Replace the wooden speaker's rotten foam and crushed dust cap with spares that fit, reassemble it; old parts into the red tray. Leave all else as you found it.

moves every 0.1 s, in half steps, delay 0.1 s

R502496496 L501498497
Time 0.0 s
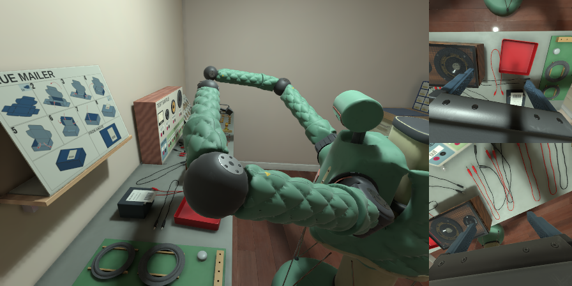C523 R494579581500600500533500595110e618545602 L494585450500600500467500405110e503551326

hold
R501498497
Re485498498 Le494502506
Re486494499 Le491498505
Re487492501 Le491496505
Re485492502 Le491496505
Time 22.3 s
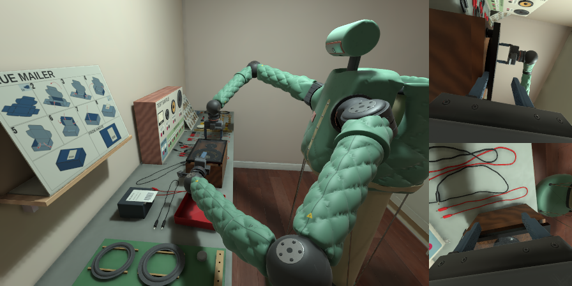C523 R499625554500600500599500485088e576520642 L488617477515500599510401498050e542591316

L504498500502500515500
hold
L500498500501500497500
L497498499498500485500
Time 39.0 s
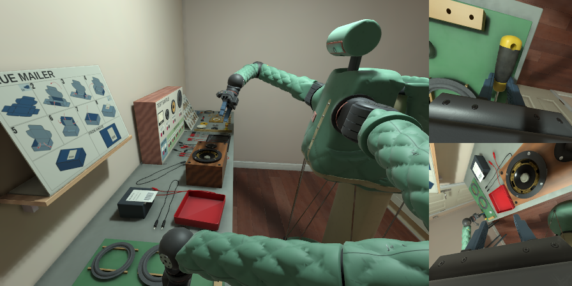C523 R511572500468575442536566566056e582521646 L479656335500600500490500401026e583549283

hold
L501494502
L501482502
L504464502
L503438505
L505414513500498500500
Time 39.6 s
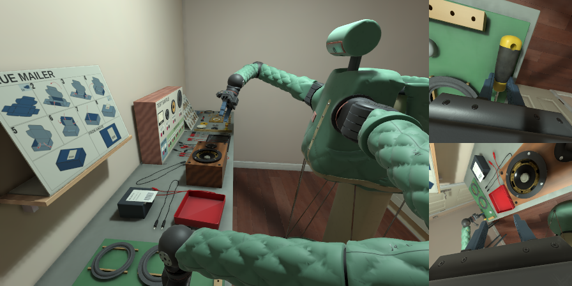C523 R511572499468575442536566566056e582521646 L479653335500600500490500401026e584549283

L508410537502492496500
L513416565505488492500
L517438588505484488500
L519454603506482487500e445480521
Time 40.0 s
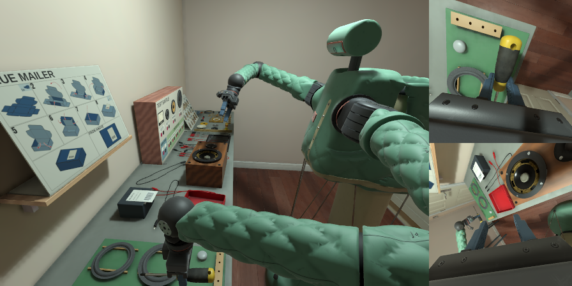C523 R511572500468575442536566566056e582521646 L481634345504600503497503400026e584547283

L519462610508480486500e438476525
L519464607508480486500e436476529
Re494502497 L522464608508480486500
L523460610507480489500e438486529
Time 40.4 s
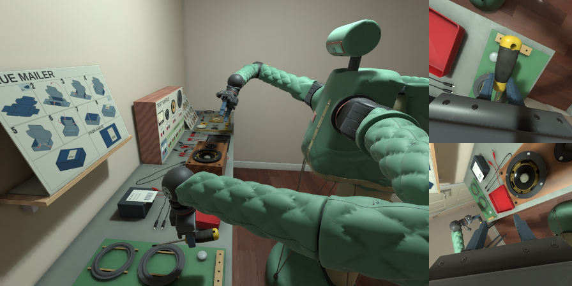C523 R511572500468575442536566566056e582522646 L484627365512599508510507401026e576543286

L521460611507482489500e434486534
L520468609508482486500e434486534
L520462612508480486500e431480541
L521464611508480486500
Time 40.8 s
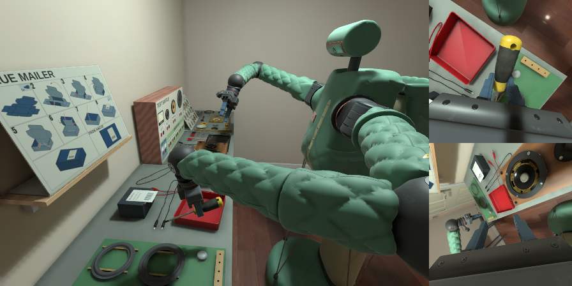C523 R511571499468575442536566566056e582521646 L489618392521596516527510404026e561538294

L520464609509480488500
L519460610509480488500e436484545
L519464607508480486500e435482548
L519464607508480486500e434486553
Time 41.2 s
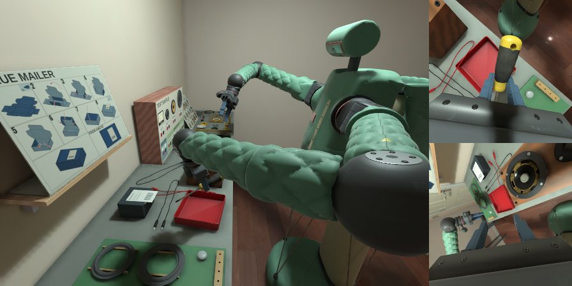C523 R511572500468575442536566566056e582521646 L492612413526593524541512409026e552536300

L519464610507480489500e437486554
L519462610507480489500e439486555
L519462610508480486500e441488554
L520464612510478485500e441490558
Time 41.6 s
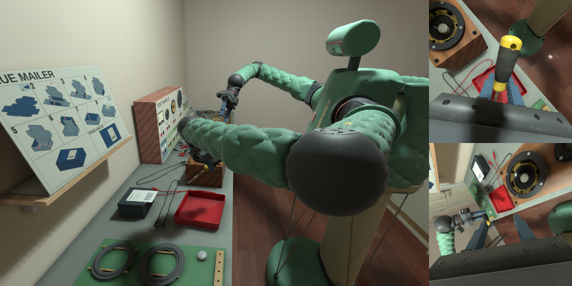C523 R511572500468575442536566566056e582521646 L496604440532588534557511419026e537531313

L520468612511474484500e444496559
L518472608510472482500e448500557
L517474606512470481500e453500554
L516476602512470481500e456506552
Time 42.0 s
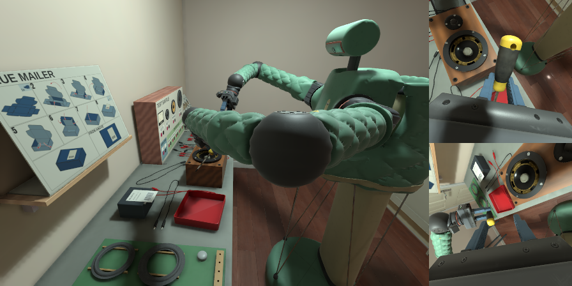C523 R511572500468575442536566566056e582521646 L500598461535582545571508430026e529529322

L513480588512472481500e461510548
L511482577511474484500
L508488553507480489500
L507492531505488492500
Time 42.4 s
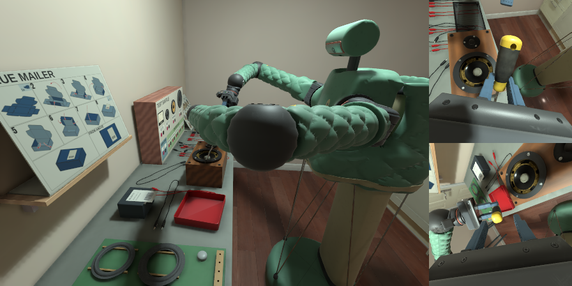C523 R511572500468575442536566566056e582521646 L503594481535573559585502447026e522529331

L504494514
L502496503502498499500
hold
L501498497
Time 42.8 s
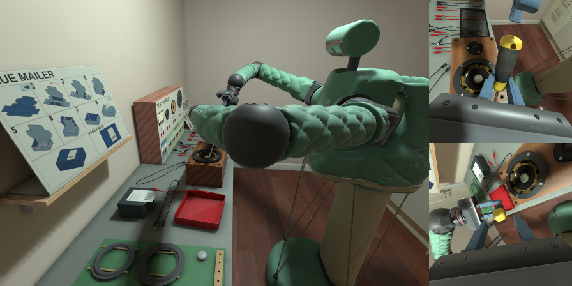C523 R511572500468575442536566566056e582521646 L503593486534570562588500452026e520529333

hold
hold
L503498498
L502498496
hold
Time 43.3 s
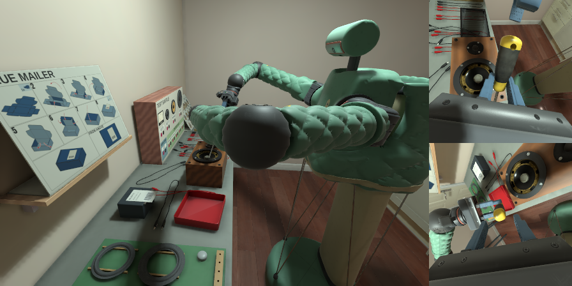C523 R511572500468575442536566566056e582521646 L503594486534570562588500452026e520530332

hold
L502498499
hold
R501502495
R498508489
R493518481498498501500
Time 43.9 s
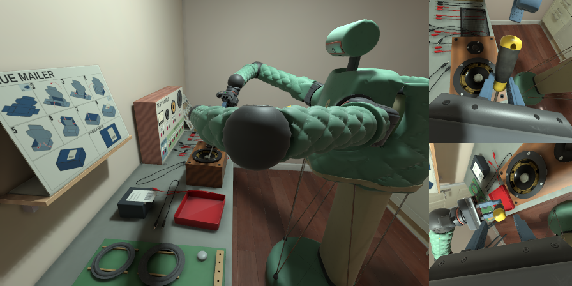C523 R511572499468575442536566566056e581521645 L503594485534570562588500452026e520530332

R488528472
R484534470
R484534470e455508471
R489534469
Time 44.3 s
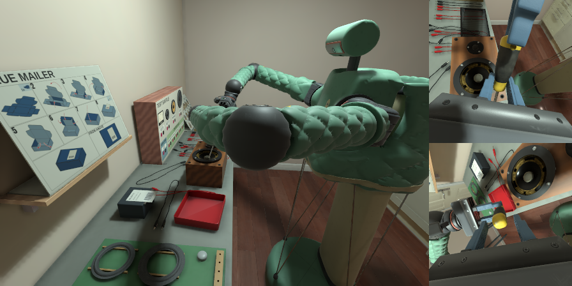C523 R507580493468574441535567565056e572523640 L503594485534570562588500452026e520530332

R489532469
R490528476
R493520481
R497510490
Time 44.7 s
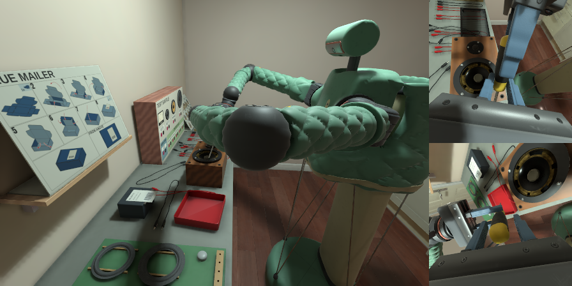C523 R504587487468574441535567566056e566526636 L503594485534570562588500452026e520530332

hold
hold
R504498500500500500460
R503498498500500500460
R502498499500500500460
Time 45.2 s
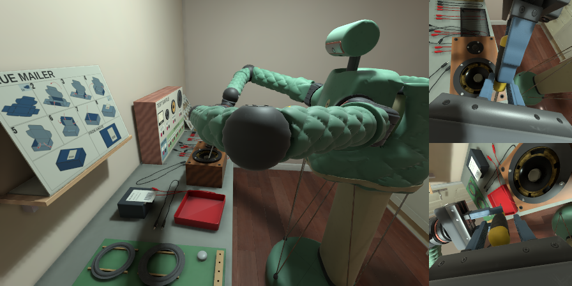C523 R504588487468574441535567565054e565526636 L503594485534570562588500452026e520530332

R502498499500500500460
R503498501500500500490
R503498501500500500490
R503498501500500500490 L502496499501500502534
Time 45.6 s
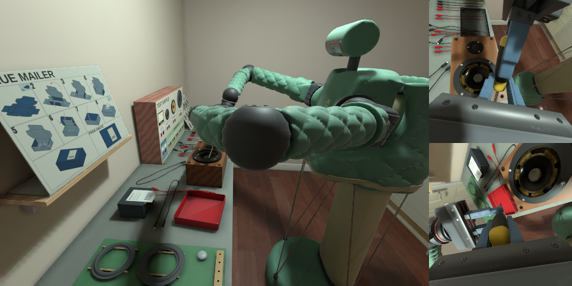C523 R504588487468574441535567565029e565526636 L503594485534570562588500452026e520530332

hold
hold
hold
hold
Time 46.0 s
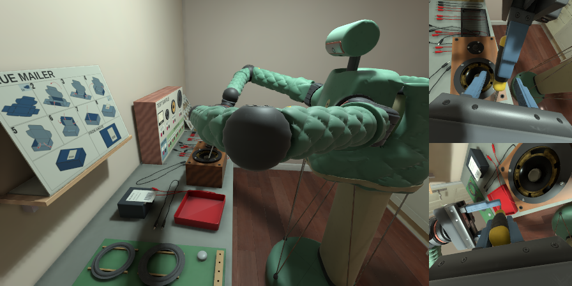C523 R504588487468574441535567565029e565526636 L503594485534570562588500452060e521530332

hold
hold
hold
R503496498 L504498502
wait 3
L499488491500500500510
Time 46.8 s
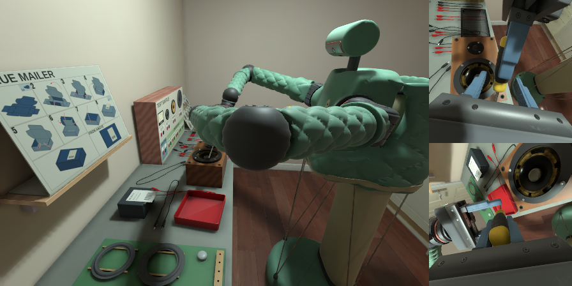C523 R504588487468574441535567565029e565526636 L503594486534570563588500452060e520530332

L493476481
L484458465
R503496498498506497500 L476450447500500500540e524496470
R503494501489532474500 L472468426503496498500e537510453
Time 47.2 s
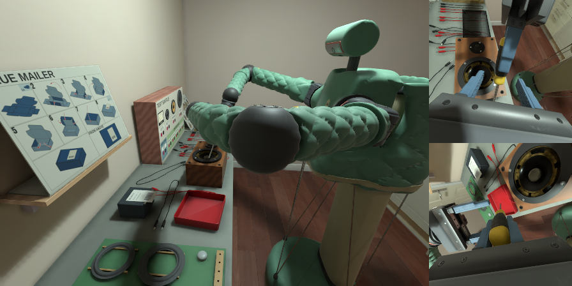C523 R504588487468574441537567564029e565526635 L499586478534570563588500452092e525528326

R503490505480560451500e496506498 L475500415509494495500e543534440
R504486511479576441500e497502499 L480534414513492495500
R503480517482580439500e497488495 L485560428513490495500
R503476521485580439500e498478492 L494580462515490494500
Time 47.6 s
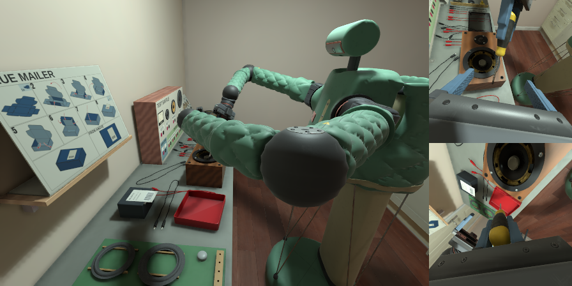C523 R504585489470579446586547522029e565525635 L494593460532563570591501458110e537538312

R504474526489580442500e497474490 L499588498515490494500
R505474532493584441500e495470487 L504582530512492493500
R506476534497586444500e493464483 L507566547509494495500
R505480532502588448500e488462479 L506546541506494499500
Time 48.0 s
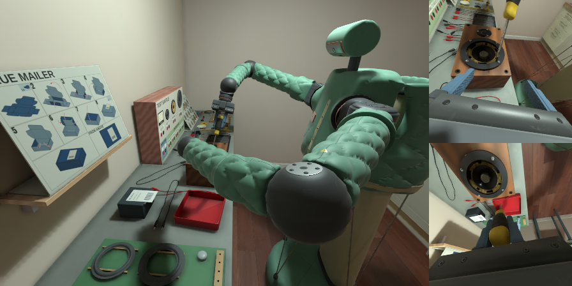C523 R505581494476587457594510468029e566519634 L494609463531555577593500462110e537547312

R503482533505592450500e487454475 L506526526504496500500
R505488532508594455500e486456473 L506508510
R506494529510594462500e485460471
R503504528510596466500e482464469 L503496501
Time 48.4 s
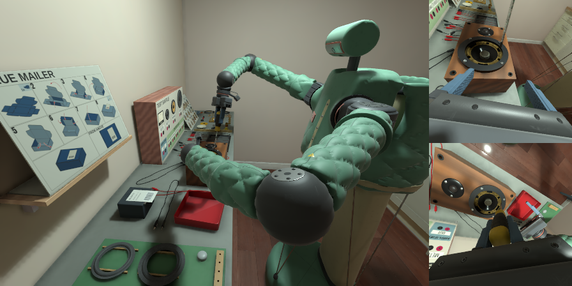C523 R505578501486596474549484414029e565509630 L495614468530553579594500465110e534552315

R503508528512596470500e481464467
R502510527512596474500e481466467
R503512524513600478500e481468465
R503510521511602484500e485468467
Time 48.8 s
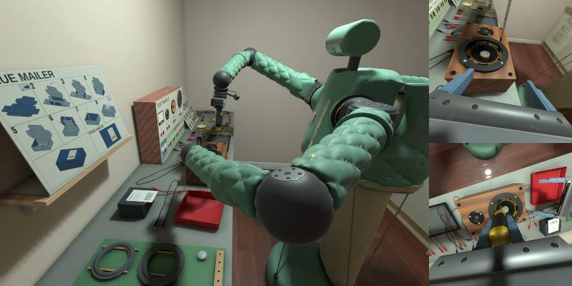C523 R505581507495600492466491406029e562497622 L495615468530553579594500465110e533552315

R504510519512602488500e486468469
R503506512508598493500e488472472
R504504507504592495500e490478476
R503500505502560499500
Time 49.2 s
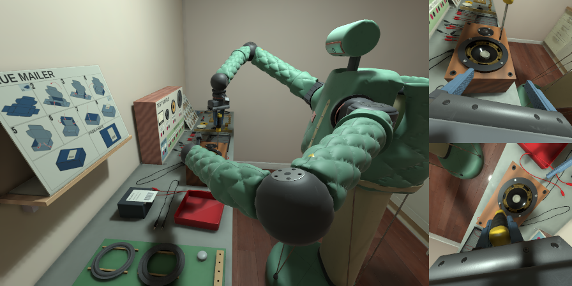C523 R506583510500600500411500454029e561490617 L495614468530553579594500465110e533552315

hold
R504496502500502500500
hold
R503498501
R502502499
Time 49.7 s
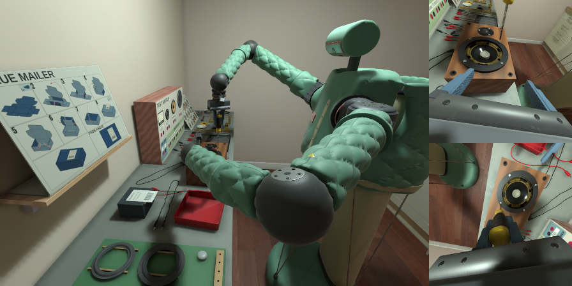C523 R506583510500600500407500462029e562489617 L495614468530553579594500465110e533552315

R502508499
R503514501
R504516502500492500500
R504510502500454500500
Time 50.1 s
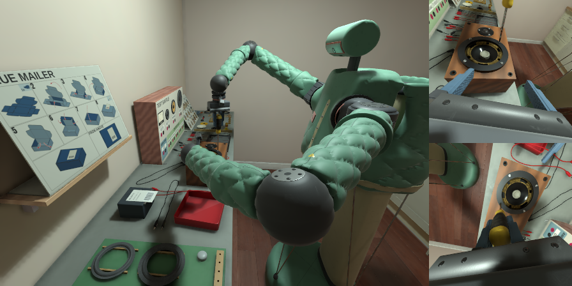C523 R505586510500600501408500461029e560490616 L495614468530553579594500465110e533552315

R504506502500410500500e483538507
R503506501499390498500
R502506503499388498500e485542509
R502506503499388498500
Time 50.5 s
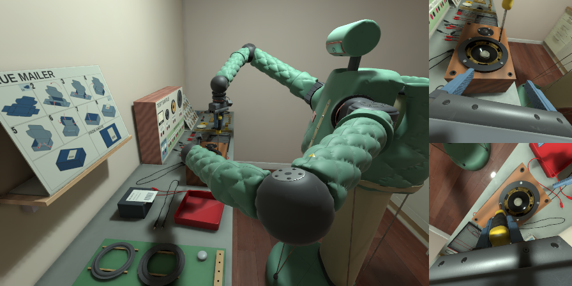C523 R506586510499600501442501419029e559495618 L495614468530553579594500465110e533552315

R504506502499386498500
R504504502500388500500e486536504
R504504502500390500500
R504504502500392500500
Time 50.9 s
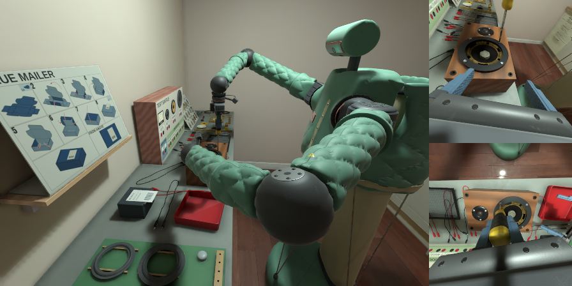C523 R505586510499600501522501402029e558501621 L495614468530553579594500465110e533552315

R504504502500392500500e489534504
R504504502499392498500
R503504501499392498500e489532504
R504504502499394498500
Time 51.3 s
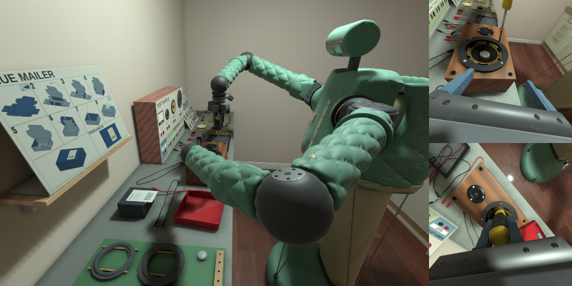C523 R505586510499600500591501458029e557508623 L495614468530553579594500465110e533552315

R504504502500394500500e489530502
R504504502499392498500
R503504501499390498500e488530500
R503504501499392498500
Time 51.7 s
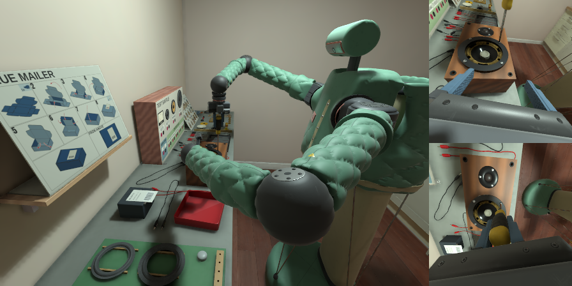C523 R506586510499600500596501527029e556511624 L495614468530553579594500465110e533552315

R504504502499394498500e490532503
R504504502497394499500
R504504502497390499500e492530502
R503504501500392500500
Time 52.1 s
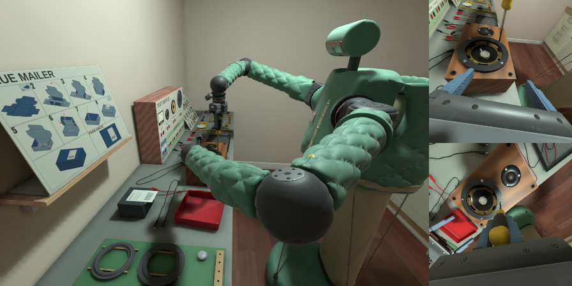C523 R505586510500600500538500593029e556517625 L495614468530553579594500465110e533552315

R503504501500392500500e490526499
R503504501499394498500
R504504502499394498500e492524498
R504502502497400499500
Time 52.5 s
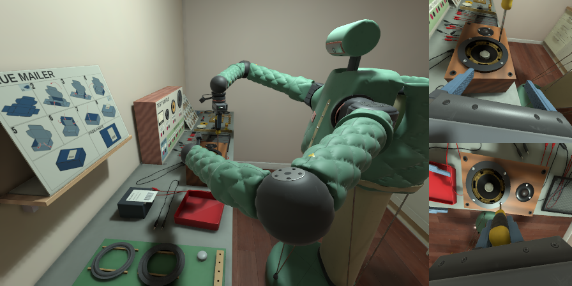C523 R505586510500600501459499591029e555520625 L495614468530553579594500465110e533552315

R504494502497440499500
R504488502500492500500
R503488501500548500500e496490493
R504492500498590501500e500486496
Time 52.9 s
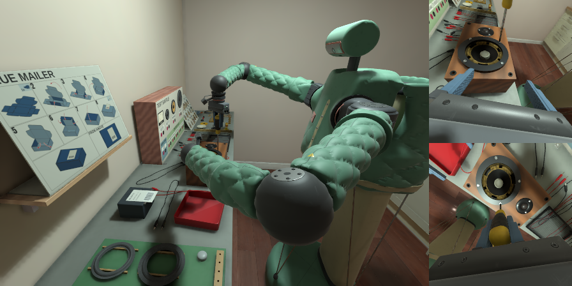C523 R505585510500600501436500577029e555520625 L495614468530553579594500465110e534552315

R503496501498606501500e499488494
R504498502500610500500
R502496503500610500500e497490495
R501496502498610501500
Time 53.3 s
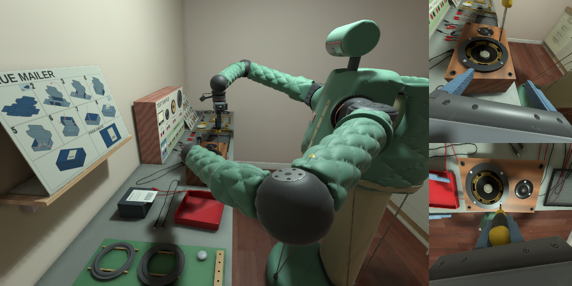C523 R506585510500600500499500600029e556517625 L495614467530553579594500465110e534552315

R503498501498612501500e499486494
R504498502500612500500
R504496502500610500500e498480489
R503498501500610500500
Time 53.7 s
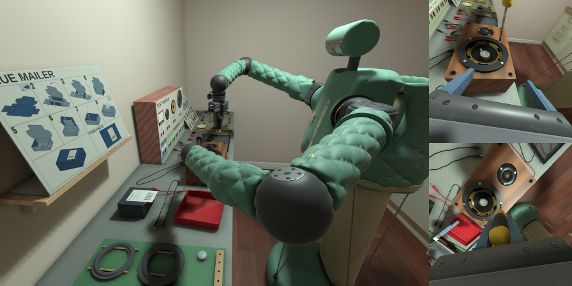C523 R506585510500600499581500559029e557511624 L495614468530553579594500465110e534552315

R503496501501610502500
R502498503501610502500e497482490
R502496503498610501500
R503496501498612501500e497480488
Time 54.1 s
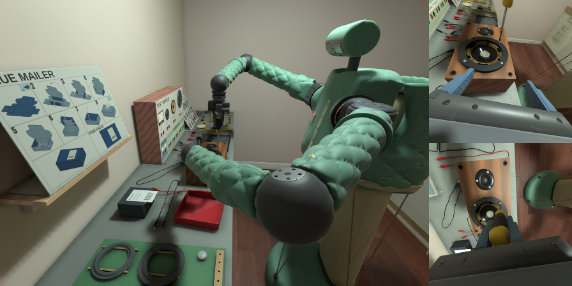C523 R505585510499600500598501479029e558507623 L495614468530553579594500465110e533551315

R503498501500610500500
R503496501500610500500e495478484
R504496502500612500500
R504496502500610500500e498478485
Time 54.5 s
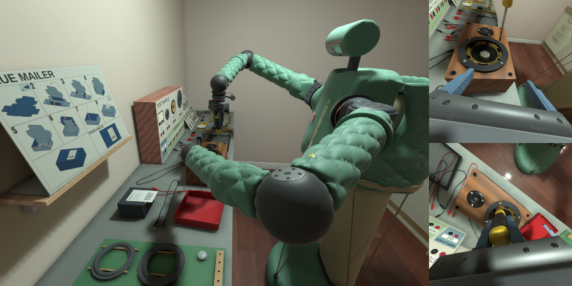C523 R505585510499600500558500419029e558502621 L495614468530553579594500465110e534551315

R504498502501610502500
R502496503501610502500e496476481
R503496501500610500500
R503496501500608500500e496474481
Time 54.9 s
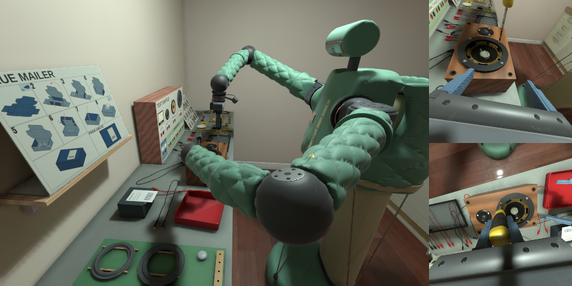C523 R506585510500600501468501405029e560494618 L495614468530553579594500465110e534551315

R502500503500602500500
R501506502500566500500
R504512502
R503508501
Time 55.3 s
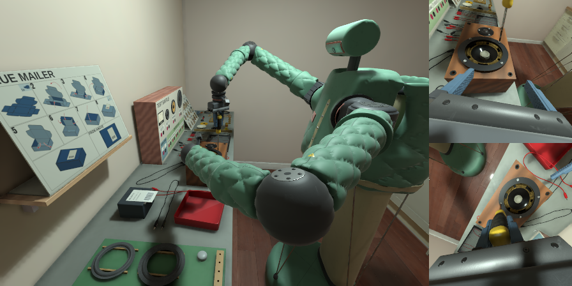C523 R505586510500600501420501439029e560491616 L495614468530553579594500465110e533551315

R504504502500492500500
R504504502500454500500e488520500
R503504501500412500500
R503504501500392500500e485540509
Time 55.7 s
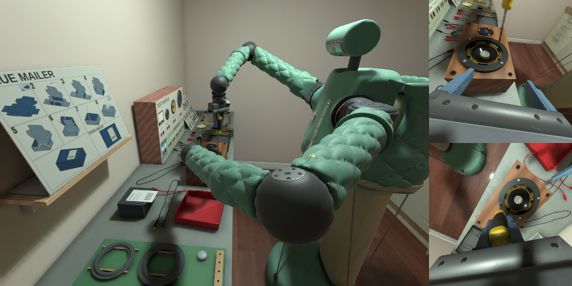C523 R506586510500600501436500423029e559493617 L495614468530553579594500465110e533552315

R504504502499386498500
R504504502499388498500e486542511
R504504502499390498500
R504504502499386498500e487540510
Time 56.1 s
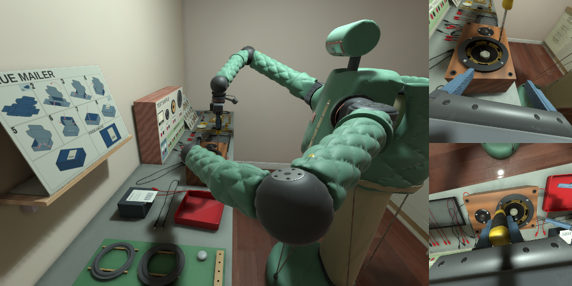C523 R505586510499600501504501400029e559498619 L495614468530553579594500465110e533552315

R504504502499386498500
R504504502500390500500e488538507
R503504501500386500500e488532503
R503504501499388498500
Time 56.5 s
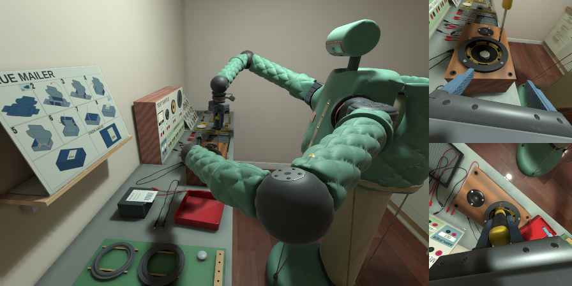C523 R506586510499600501584501445029e557505622 L495614468530553579594500465110e533552315

R504504502499388498500e489536504
R504504502499388498500
R504504502499384498500e490536506
R504504502499388498500
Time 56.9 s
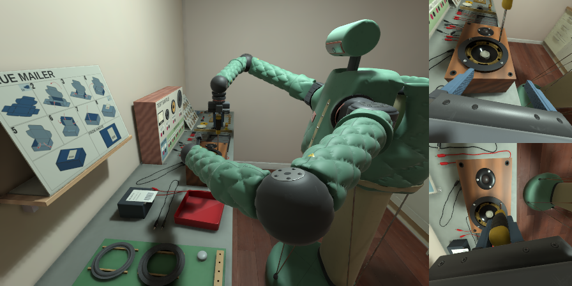C523 R506586510499600500597501526029e557511624 L495614468530553579594500465110e533552315

R503504501499388498500e489530502
R503504501499390498500
R503504501500388500500e489530502
R504504502499386498500
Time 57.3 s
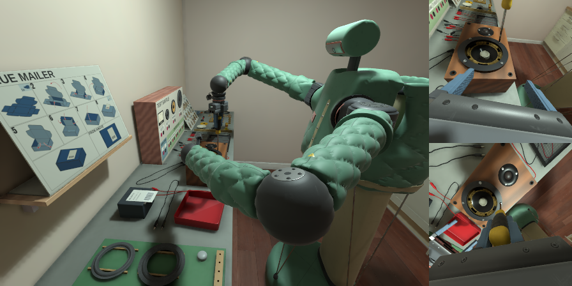C523 R505586510500600500546500589029e556515624 L495614468530553579594500465110e533552315

R504504502499386498500e491528501
R504504502499386498500
R504504502499388498500e491528501
R504504502499394498500
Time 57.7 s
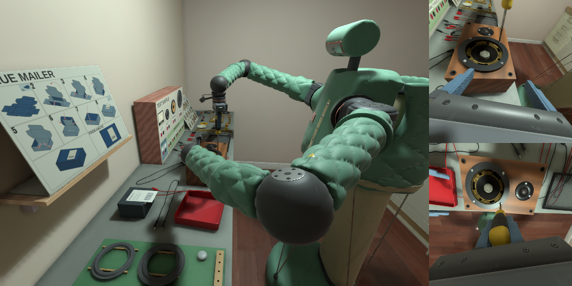C523 R505586510500600501473499596029e555518625 L495614468530553579594500465110e533552315

R504504502499430498500
hold
hold
R503504501500498500500
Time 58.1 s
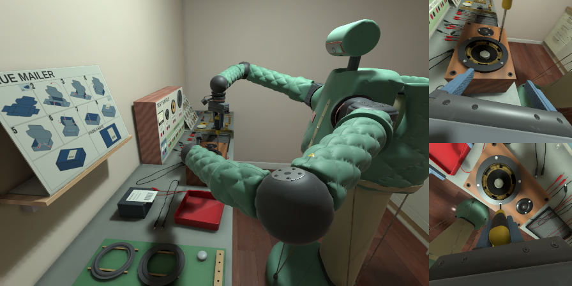C523 R505586510500600501430500571029e555521625 L495614468530553579594500465110e533552315

hold
hold
R504496502
R502486503497504499500
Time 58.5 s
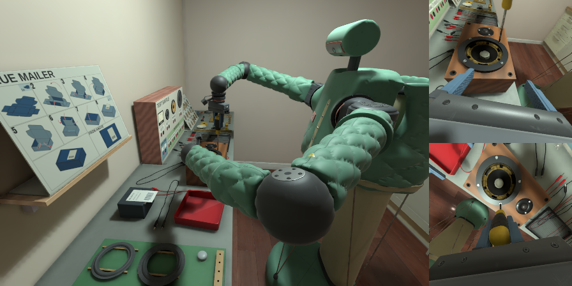C523 R505586510500600501429499571029e554521625 L495614468530553579594500465110e533552315

R502484503497540499500e501490497
R504490502500584500500e499482494
R504494500501604502500e496488493
R503498501501610502500e497490495
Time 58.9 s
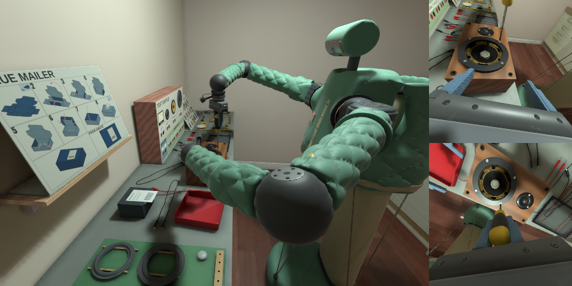C523 R506584510501600500464500593029e555517625 L495614468530553579594500465110e534551315

R501498502498612501500e500488496
R502498503498612501500
R502498503500608500500e498484492
R504496502500610500500
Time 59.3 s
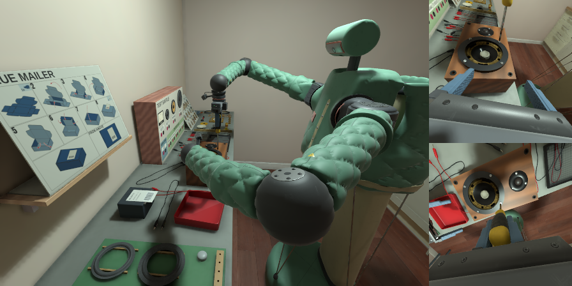C523 R505585510500600500546500589029e557513624 L495614468530553579594500465110e534551315

R503496501500612500500e497484490
R503496501500612500500
R504496502501608502500e498480489
R504498502499608503500
